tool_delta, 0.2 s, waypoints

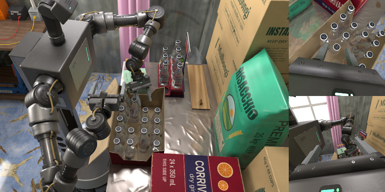R -132 727 646, 9 7 99, 99 -11 -8, 110. L 16 1020 794, 27 77 -58, -91 1 -42, 54. Base. Camera 1279, 1 78 63, 100 -1 0

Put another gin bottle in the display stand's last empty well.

R500501502500500500500 L495502516499500501500 B500500500
